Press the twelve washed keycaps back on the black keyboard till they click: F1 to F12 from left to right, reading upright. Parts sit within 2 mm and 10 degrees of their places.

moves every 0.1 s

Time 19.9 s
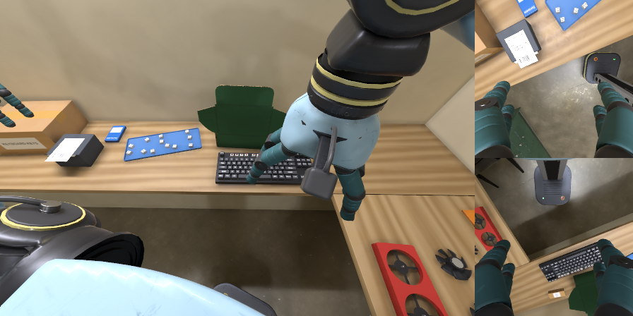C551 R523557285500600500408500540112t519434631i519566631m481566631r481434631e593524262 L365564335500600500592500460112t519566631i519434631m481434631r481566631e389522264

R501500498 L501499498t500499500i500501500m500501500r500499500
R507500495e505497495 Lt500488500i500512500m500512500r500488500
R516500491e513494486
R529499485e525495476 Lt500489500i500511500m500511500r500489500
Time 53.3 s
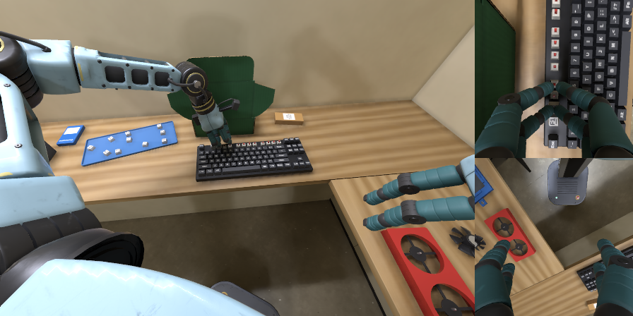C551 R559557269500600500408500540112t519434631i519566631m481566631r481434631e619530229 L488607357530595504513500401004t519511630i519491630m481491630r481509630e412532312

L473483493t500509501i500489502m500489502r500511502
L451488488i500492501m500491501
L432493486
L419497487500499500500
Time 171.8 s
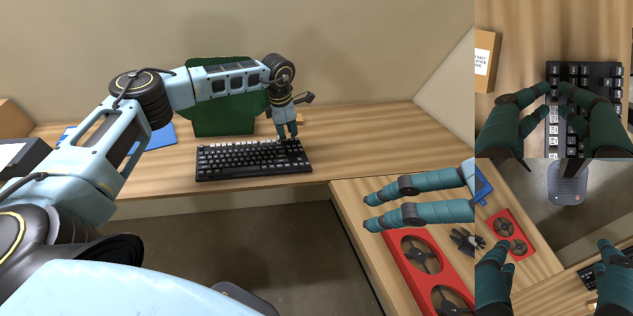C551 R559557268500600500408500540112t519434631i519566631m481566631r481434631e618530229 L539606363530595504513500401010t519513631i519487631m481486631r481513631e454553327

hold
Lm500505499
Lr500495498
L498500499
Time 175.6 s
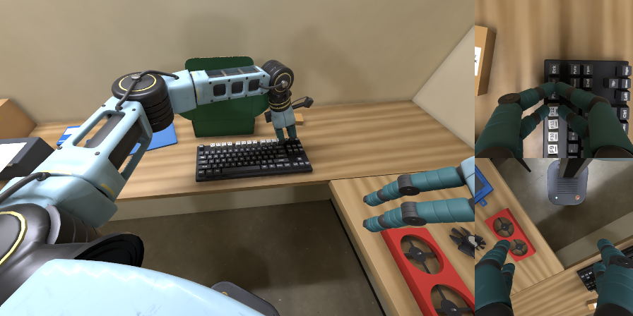C551 R559557268500600500408500540112t519434631i519566631m481566631r481434631e619530229 L540610363530595503513500401000t519508629i519495628m481487630r481512630e454554327

Lt500503501i500496502m500502500r500497499
hold
L500501499
L500498499t500504501i500495501m500501500r500499500
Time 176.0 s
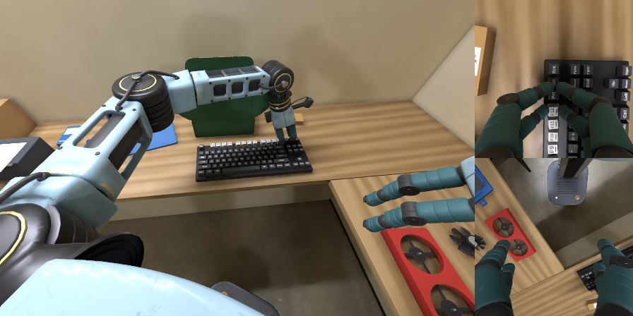C551 R559557268500600500408500540112t519434631i519566631m481566631r481434631e619530229 L540610363530595504513500401003t519511630i519492629m481486630r481513630e455554327

L500497499t500506501i500492501m500498500r500503500
Lt500506502i500491502m500497501r500504501
L500495499t500504501m500497500r500504500
L499489499
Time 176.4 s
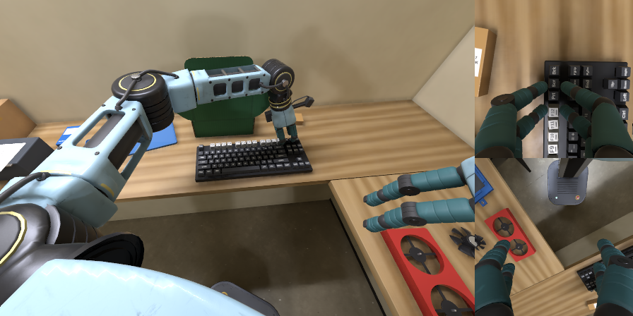C551 R559557268500600500408500540112t519434631i519566631m481566631r481434631e618530229 L540609363530595503513499401017t519517631i519484631m481484631r481516631e454553327

L498486499t500501500
L498488499
L497492499
hold
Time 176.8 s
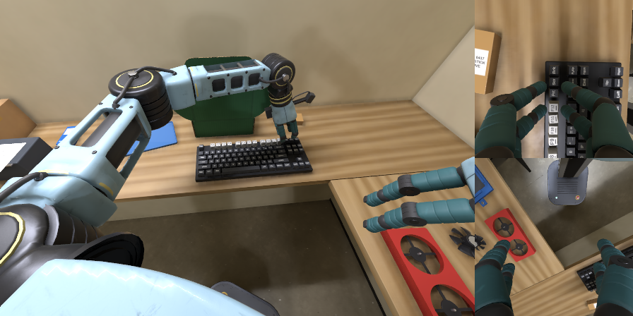C551 R559557268500600500408500540112t519434631i519566631m481566631r481434631e618530229 L539605363530595504513500401019t519517631i519483631m481483631r481518631e454552327

hold
L498499499
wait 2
L498500498501500500500t500495500i500506500m500504501r500496501
hold
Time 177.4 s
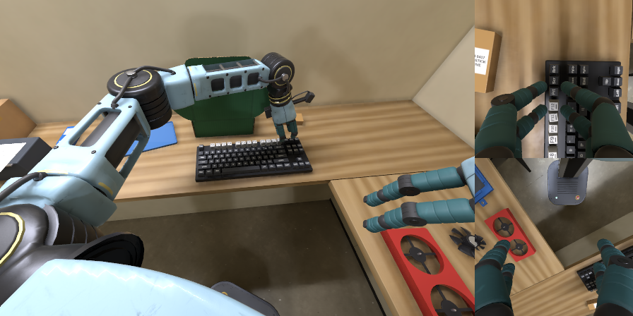C551 R559557268500600500408500540112t519434631i519566631m481566631r481434631e618530229 L539605363530595504513500401014t519515631i519485632m481484631r481516631e453552327

L498502498t500495500i500506500m500504500r500496500
L499503499t500496500i500504500m500506500r500494500
L499504499t500497499i500505498m500505498r500495498
L499504499t500494497i500510496m500510496r500490496
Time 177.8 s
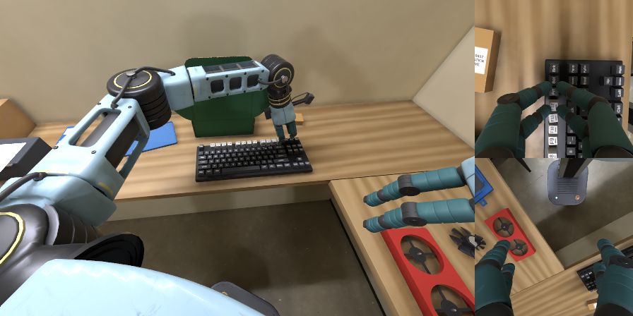C551 R559557268500600500408500540112t519434631i519566631m481566631r481434631e618530229 L539606363530595504513500401004t519510631i519491631m481490631r481511631e453552327

L500505499t500498499i500503499m500502499r500498499
L500506499t500497499i500505498m500505498r500495498
L501507499t500495498i500508496m500508497r500492497
L501508499t500494497i500510495m500509496r500491496
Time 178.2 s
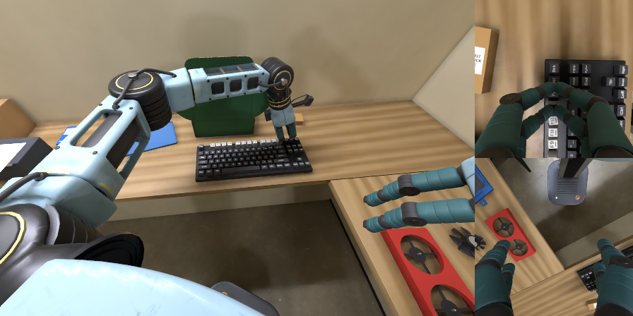C551 R559557268500600500408500540112t519434631i519566631m481566631r481434631e618530229 L539608363530595504513500401000t519508629i519495629m481493629r481507629e453553327

L501509499t500497499i500505498m500505498r500495498
L501510499t500500501i500500501m500501500r500499500
L501510500
Li500501500
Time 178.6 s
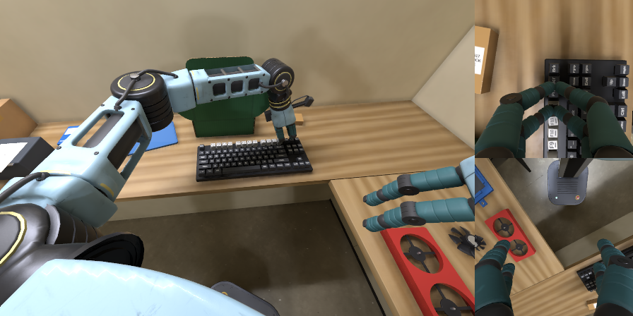C550 R559557268500600500408500540112t519434631i519566631m481566631r481434631e619530230 L540608364530595505513501401000t519508630i519494630m481492629r481507629e454553328

Lt500498499i500503498m500503499r500498499
Lt500502501i500497501m500498503r500503503
Lm500497503
Lm500497504r500504504
L501508499t500507500i500491500m500489503r500512503
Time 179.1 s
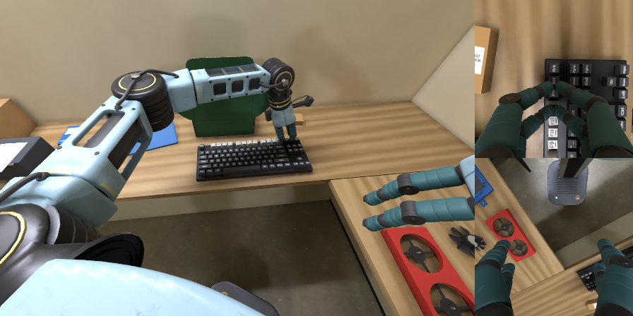C550 R559557269500600500408500540112t519434631i519566631m481566631r481434631e619530230 L540608364530595505513501401002t519510631i519492631m481492630r481507629e455553328

L501499499t500509500i500489500m500484503r500517503
L502489498t500505500i500494500m500485503r500515503
L502475494t500513500i500486501m500471503r500523502
L502461487t500521500i500478500m500470500r500522499
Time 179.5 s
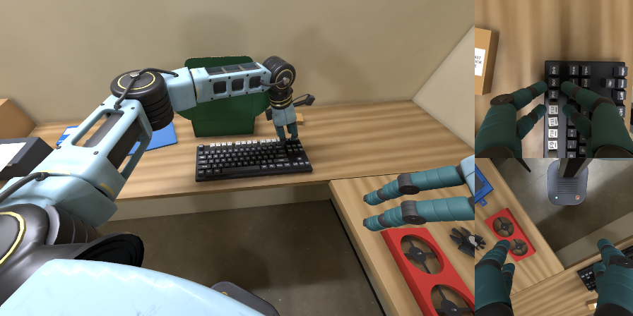C551 R559557268500600500408500540112t519434631i519566631m481566631r481434631e618530229 L540607363530595504513500401018t519517631i519483631m481482632r481520632e454552327

L500449478i500480500m500482499r500516499
L501443473m500493499
L501442473
L502446475
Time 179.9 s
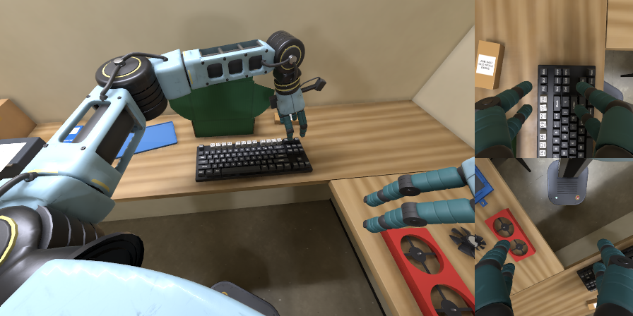C551 R559557268500600500408500540112t519434631i519566631m481566631r481434631e619530229 L541590356531595505513501401058t519537631i519463631m481461631r481538631e452545326

L502456480
L501466484
L500479489
hold
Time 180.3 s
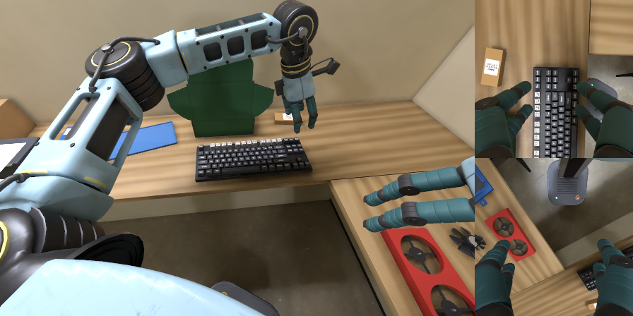C551 R559557268500600500408500540112t519434631i519566631m481566631r481434631e618530229 L541579351530595504513500401059t519538631i519462631m481461631r481538631e452540325

L499495497
hold
hold
hold
